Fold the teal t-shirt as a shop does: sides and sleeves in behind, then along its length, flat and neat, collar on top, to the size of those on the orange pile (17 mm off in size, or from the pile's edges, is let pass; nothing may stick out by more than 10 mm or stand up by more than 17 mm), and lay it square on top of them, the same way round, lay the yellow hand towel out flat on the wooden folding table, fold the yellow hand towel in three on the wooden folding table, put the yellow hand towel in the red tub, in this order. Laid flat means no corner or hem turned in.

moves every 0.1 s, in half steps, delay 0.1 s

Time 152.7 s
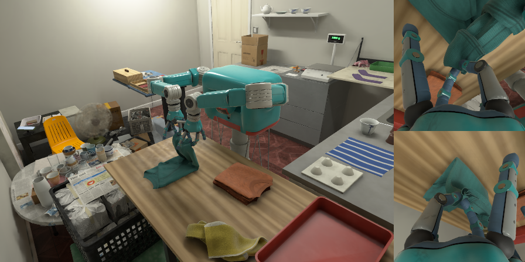C528 R464655530501599487564489424001t500495623i584500618m500509622r425500622e432610603 L482655505487599503438489577001t500508623i582500619m500493624r425500622e551587467

R472510477 L472510475
R467512473496500499500 L467512473500500503500
R463514472494500500500 L465514470
R463516472494500500500 L463516469500500503500
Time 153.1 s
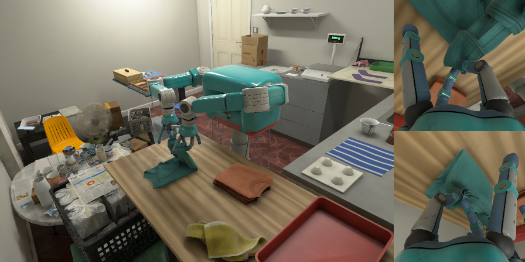C528 R456658524502599483564486424001t500495623i584500618m500509622r425500622e432612602 L475658499486599504438488577001t500508623i582500619m500493624r425500622e548591468

R462520470496500499500e506508489 L463520469501500504500
R462522470496500499500 L463522469500500506500
R462524470494498500500 L463522469
R462526473493498499500 L462524470501500504500e480522509
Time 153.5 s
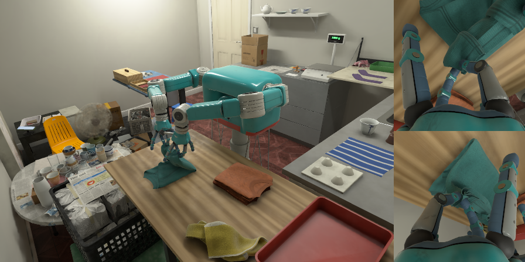C528 R448663517503598480564483425001t500495623i584500618m500509622r425500622e434615600 L466663492484599504438486577001t500508623i582500619m500493624r425500622e544596469

R462528473493500499500 L463528472501500504500
R465530473493500499500 L466530472500500506500
R467532476493500499500 L467532473501500504500
R469532477493500499500 L469530475503500506500
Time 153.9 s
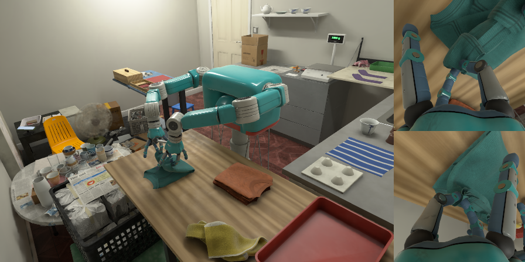C528 R440670511505597475564478426001t500495623i584500618m500510622r425500622e436620597 L458671486481598506439483577001t500508623i582500619m500493624r425500622e539603471

R473530479494498497500 L472530477
R476530482494498497500 L476530482500502506500
R479528484 L479528484
R482524487496500499500 L483524486501500504500
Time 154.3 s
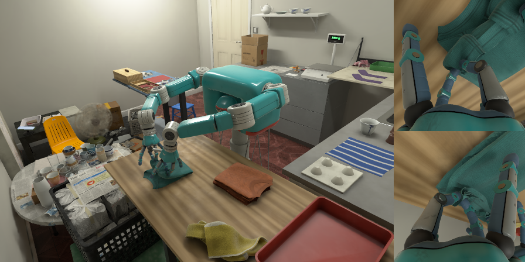C528 R434677507507596472564474428001t500495623i584500618m500510623r425500622e438624594 L452678481478597507440481577001t500508623i582500619m500493624r425500622e536609474

R487518490 L486518489
R493510496497500500500 L493508493
R499500499
L501496501
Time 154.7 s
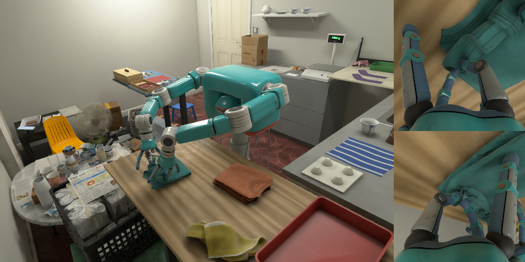C528 R432680505508595470564472429001t500495623i584500618m500510623r425500622e440626593 L450681480477597508440479577001t500508623i582500619m500493624r425500622e534612475

hold
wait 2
R504496504503500500500 L504496504501500499500
R506496506 L508496506501500496500
R510496507504500499500 L510496507501500496500
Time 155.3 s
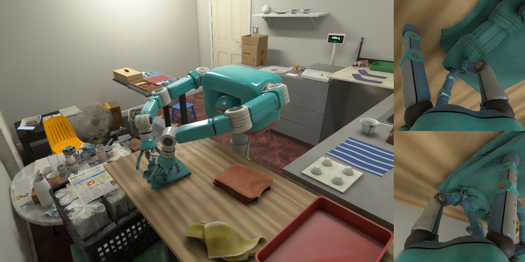C528 R432680505508595471564473428001t500495623i584500618m500510623r425500622e440625593 L451681480478597508440479577001t500508623i582500619m500493624r425500622e534612475

R511498508506502497500 L509496508503500494500
R511498508507502496500 L511496508503500494500
R511496508506500494500 L511496508503500492500
R511496508504500496500 L511496508503500492500
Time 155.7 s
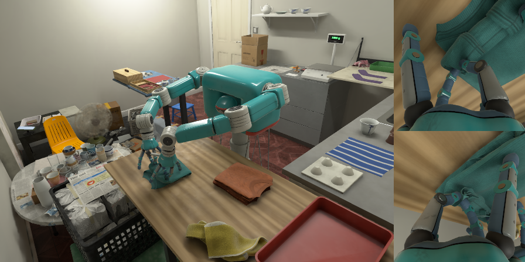C528 R434680507510596475563475427001t500495623i584500618m500510623r425500622e440625592 L453681482482598510439481577001t500508623i582500619m500493624r425500622e534612475

R510496510506500497500 L510496510503500494500
R509498508506500497500 L511496508501500496500
R508496506504500499500 L508496506501500496500
hold
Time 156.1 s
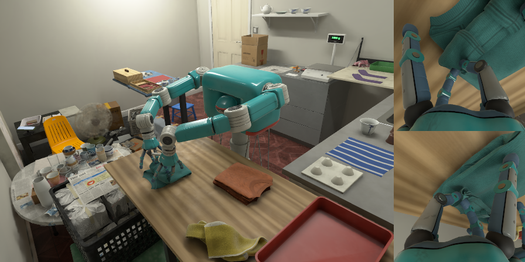C528 R436680508512597478562476426001t500495623i584500618m500510623r425500622e440625592 L455680483486598512438482576001t500508623i582500619m500493624r425500622e533612476

hold
R501498501
hold
R503496503 L503496503
R506488506 L507488507
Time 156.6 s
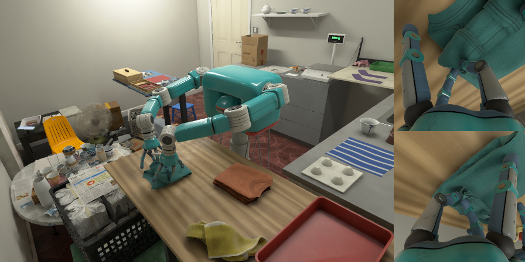C528 R436680509512597479562476425001t500495623i584500618m500510622r425500622e440625592 L455680483487598512438483576001t500508623i582500619m500493624r425500622e533612476

R510478510 L513480510
R514472514501500501500 L516472513
R518470516501500504500 L517470514497500500500
R520468517 L520468517
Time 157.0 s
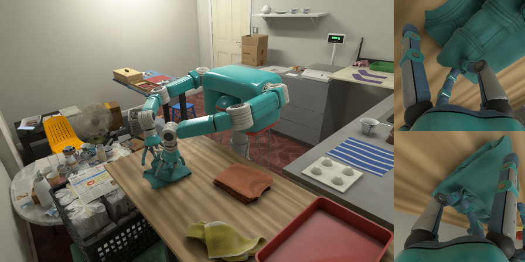C528 R439676511511597480563477425001t500495623i584500618m500510622r425500622e438624594 L457676486487598512438483576001t500508623i582500619m500493624r425500622e535609474

R520466517501500501500e487480513 L523468520497500500500
R523464520503500503500e487476516 L524464521
R526464523501500504500 L526464523497500500500
R527464524501500504500 L527464524496500501500
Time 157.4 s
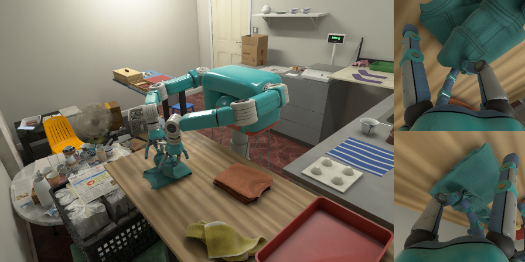C528 R444669515509598481563480425001t500495623i584500618m500510622r425500622e435619598 L463669490487599509438485577001t500508623i582500619m500493624r425500622e540602471

R528464525503500503500 L528466528
R533468527503500503500 L531470528
R534470528503500503500 L534470528499500499500
R535470530504500501500 L535470532
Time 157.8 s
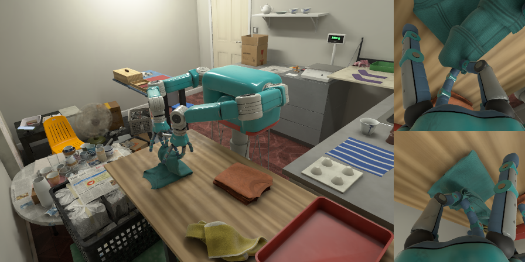C528 R450662521506598483563483425001t500495623i584500618m500510622r425500622e433615602 L469663496487599507438486577001t500508623i582500619m500493624r425500622e544596469

R538470532506500500500 L537470534500500497500e517468497
R541470532506500500500 L541472535501500496500
R543470534504500499500 L543472537501500493500
R544474535506500497500 L544474538
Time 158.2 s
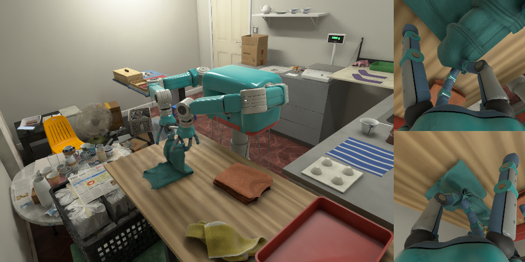C528 R457657527506599486563485424001t500495623i584500618m500510622r425500622e432613603 L476658502489599508438487577001t500508623i582500619m500493624r425500622e547591468

R545478537507500499500 L544476538501500496500
R547482538506500500500e497486506 L547482538501500496500
R548486537506500500500e497488506 L547486538501500496500
R547490538e499490504 L545492539501500496500
